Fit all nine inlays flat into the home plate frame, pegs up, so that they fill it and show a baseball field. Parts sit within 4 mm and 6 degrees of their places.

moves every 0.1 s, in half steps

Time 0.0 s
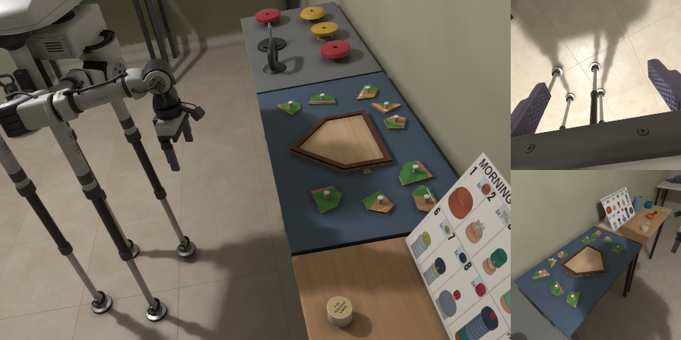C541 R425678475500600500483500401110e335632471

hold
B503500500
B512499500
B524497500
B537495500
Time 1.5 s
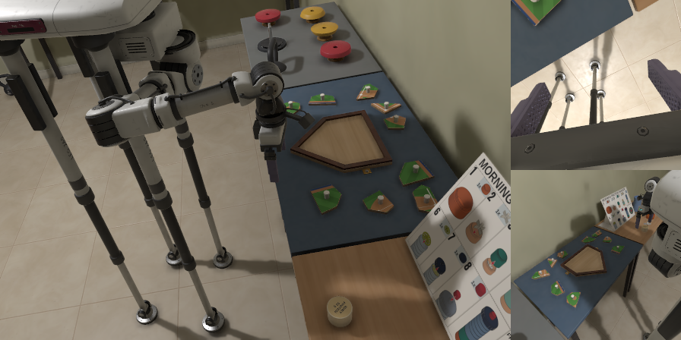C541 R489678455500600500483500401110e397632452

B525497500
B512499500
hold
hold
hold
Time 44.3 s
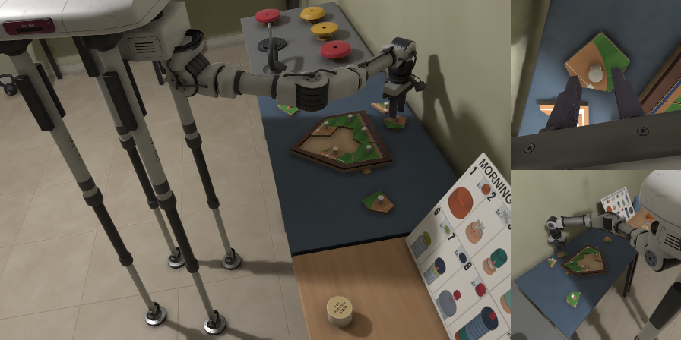C541 R586726560500600499429499430034e513660507

R500538500500500500466
R500526500
R500512500
R500504500
hold
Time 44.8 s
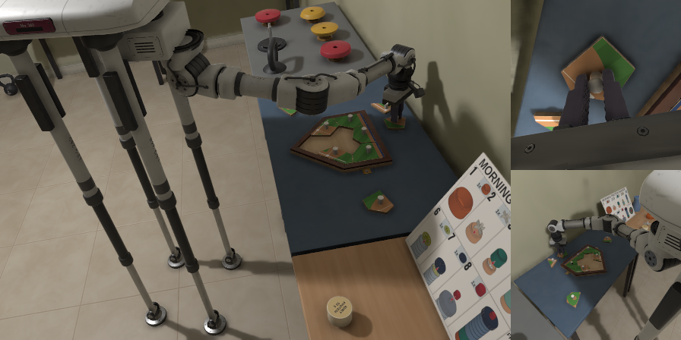C541 R586731560500600499429499430015e513663507

hold
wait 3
R500486500500498500500
R498468499500494500500e499476491
R489450496500482500500
R479440493500466500500
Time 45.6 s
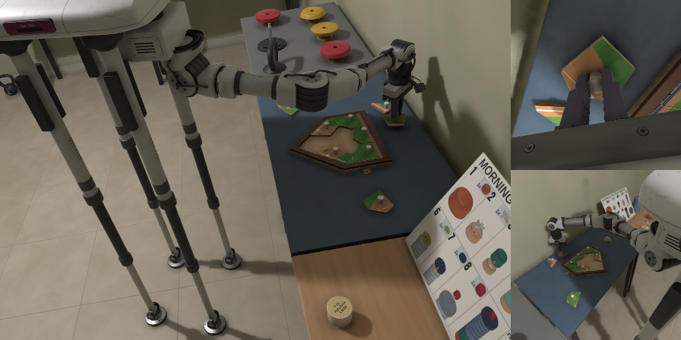C541 R585725560500600499433500426014e512659505

R468448490500446500500
R460462488500430500500e484478457
R452480487500420500500e481488454
R452492487498416499500e481492459
R452500485498416499500e481496461
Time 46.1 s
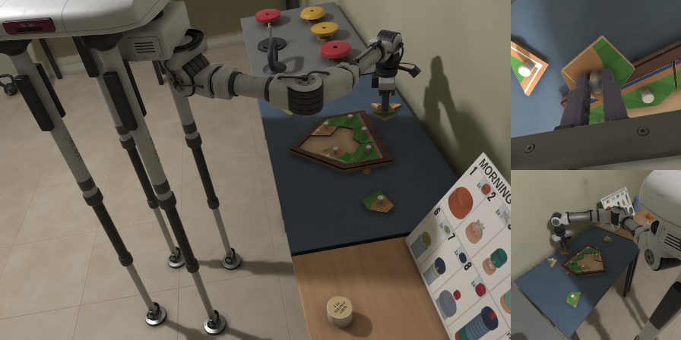C541 R574716557501600499491499400014e508655494

R452500485499416502500e477500459
R450500487499414502500e480498464
R450500487500414500500e476496461
R452500485500416500500e479496466
R452500485499416502500e478498468
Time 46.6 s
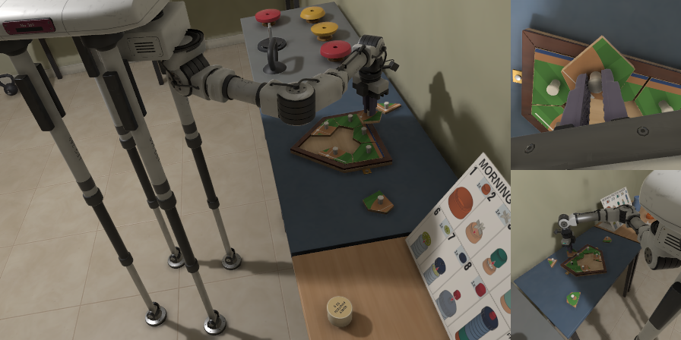C541 R561716553502600500564499423014e501654484

R450500485497416501500e477498468
R450500487498416499500e475498467
R452500487500414500500e476494470
R452502487499414502500e479496475
R452508485499416502500e477502474
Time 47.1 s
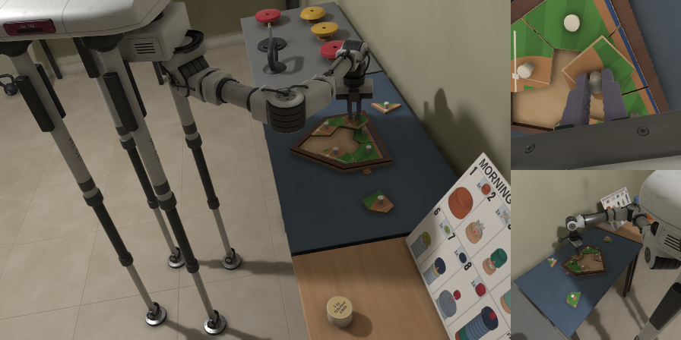C541 R548717550501600500600499491014e495654476

R454514486499420502500e478502476
R462526488500434500500e479508479
R473530492500450500500
R485528495500472500500
R492522500499488502500
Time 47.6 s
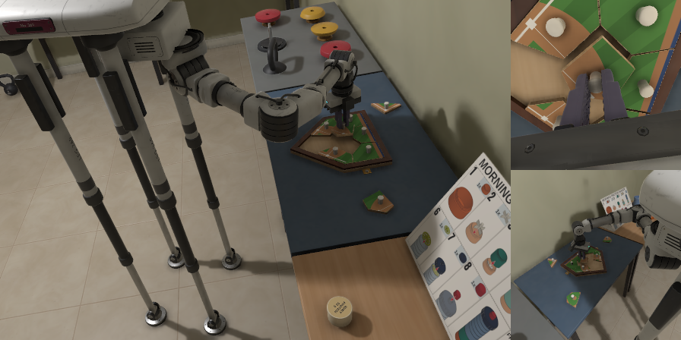C541 R539723547501600500590499543014e490656471

R498512499
hold
hold
hold
R499502502
R499504504499500497500
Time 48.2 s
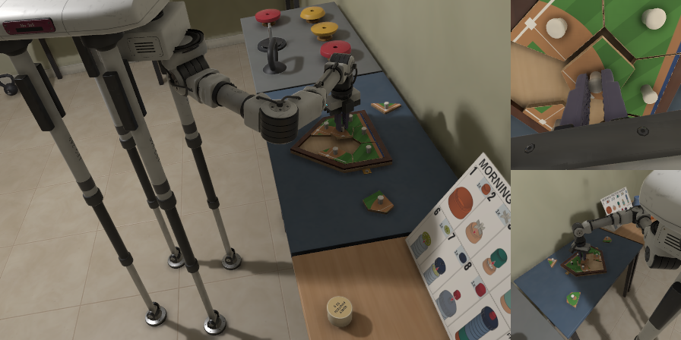C541 R539724547500600499590500544014e490657471

R499506504
R499506502
R501510503
R501512503
R503512505
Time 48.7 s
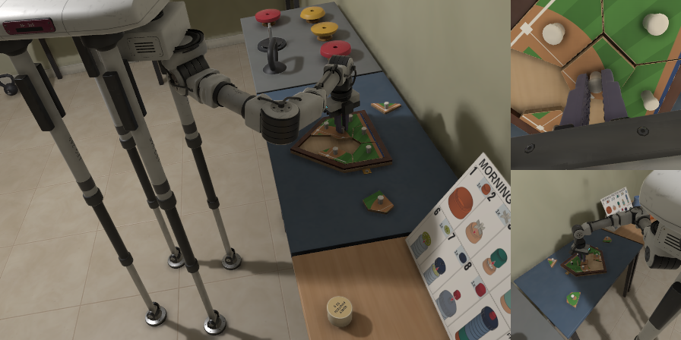C541 R539727548501600499589500545014e491658472

R503508505
R503504503
R502502501
hold
hold
R500500500500500500520
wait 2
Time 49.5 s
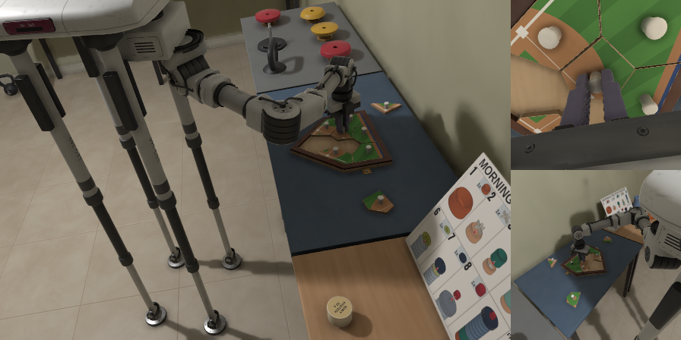C541 R539728549501600499590500545014e491659472

hold
hold
hold
hold
hold
R496488505
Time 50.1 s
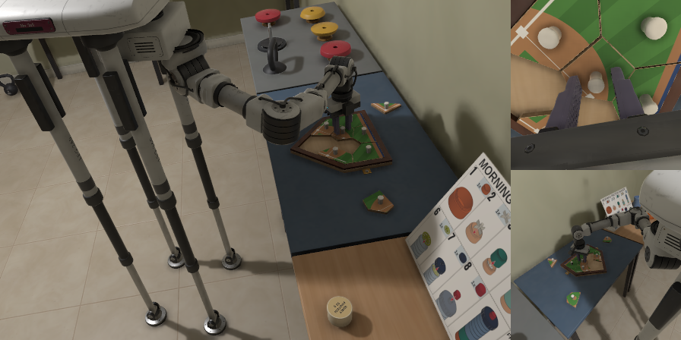C541 R539728549501600499590500545034e491659472

R490476514
R473468532
R459466552e519480519
R445476571e528486530
R435490580e536498545
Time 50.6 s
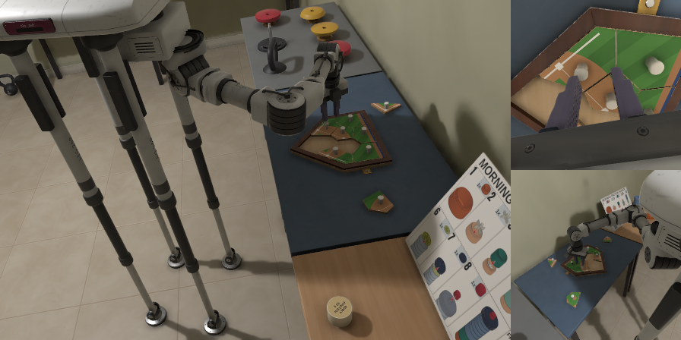C541 R529720562501600499590499545034e495655476

R432498584e539504550
R432500584502498501500e539508556
R432500586e541506563
R434500586
R434500584499498502500
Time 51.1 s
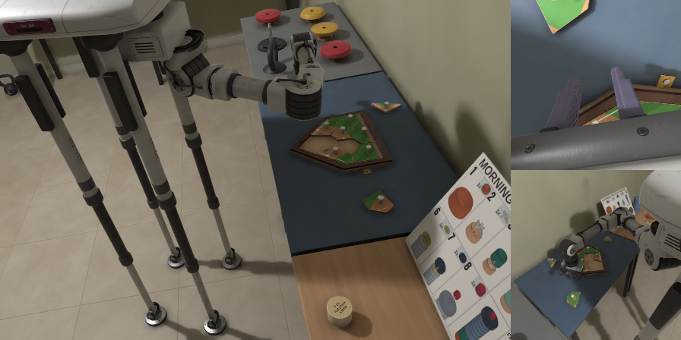C541 R513720583501600500589499545034e507656492

R435500582
R442502574
R451506562
R469508541
R485506521
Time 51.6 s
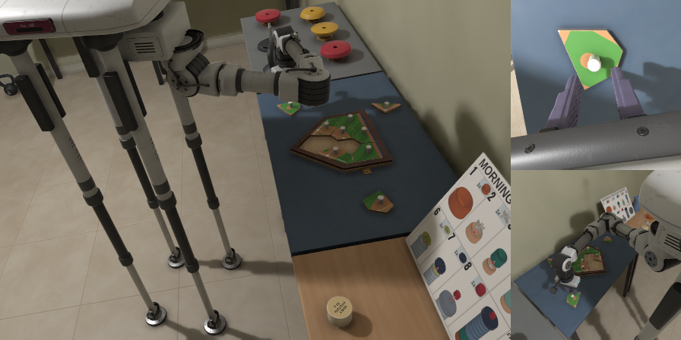C541 R499721601501600499589500546034e514659511

R496504507
hold
hold
hold
R499516502
R497532501e499510502
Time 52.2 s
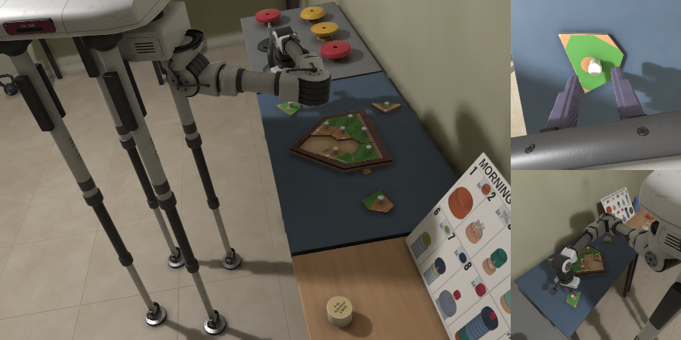C541 R499723602501600499589500546034e514661512

R497540501e499512502
R499536502502500501466
R500526500
R502512501
R500504500
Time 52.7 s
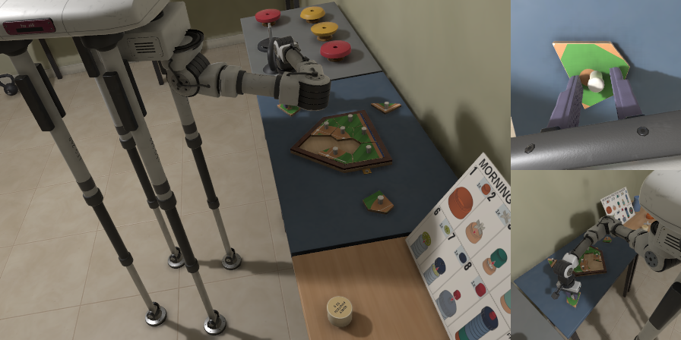C541 R499731602500600500589500546024e514664512

hold
hold
hold
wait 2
R501486498
R503468497
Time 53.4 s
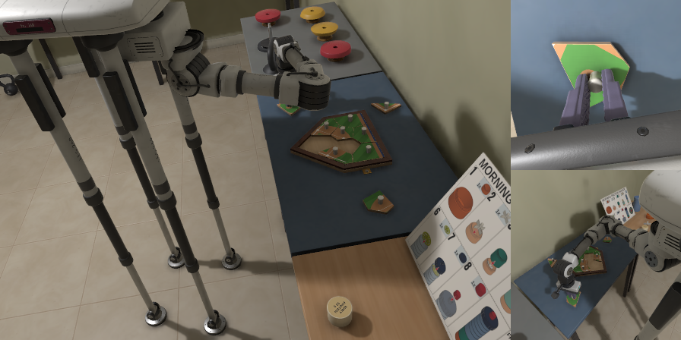C541 R499729602500600500589500546015e514663512

R507450483500502500500
R513442466500506500500
R523448440498512499500
R531462420498516499500e470470413
R538480405500518500500e456478398
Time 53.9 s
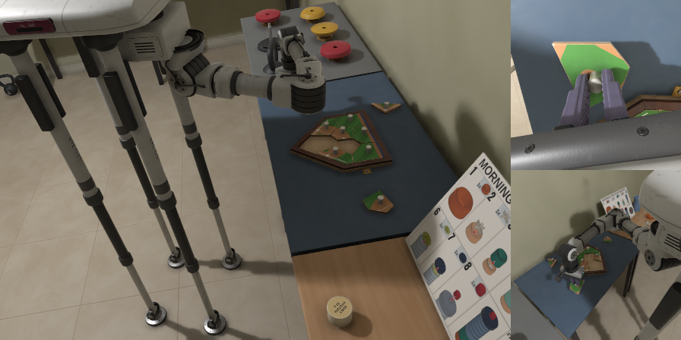C541 R504717587501600500593499537015e510657499

R540494399500520500500
R542498398500520500500
R541500400500520500500
R540500399500520500500
R540500399498520499500e431488424
